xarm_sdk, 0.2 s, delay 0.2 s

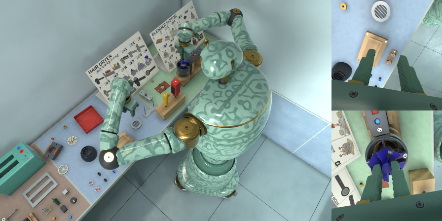R 438 -204 995, 0 0 -100, -100 1 0, 16. L 399 285 1048, 0 1 -100, -98 -18 0, 38. Base. Camera -138 569 2029, 35 -36 -86, -76 -65 -4
right.set_servo_cartesian([438.4, -204.1, 994.9, -180.0, 0.2, -90.4])
right.set_gripper_position(127)
left.set_servo_cartesian([398.9, 285.1, 1047.6, -179.9, 0.3, -79.4])
left.set_gripper_position(291)
base.move(0.0, 0.0, 0.0)

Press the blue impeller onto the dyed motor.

right.set_servo_cartesian([438.4, -203.7, 989.8, -180.1, 0.2, -90.4])
right.set_gripper_position(69)
left.set_servo_cartesian([398.9, 285.0, 1047.7, -180.0, 0.3, -79.5])
base.move(0.2, 0.0, 0.0)
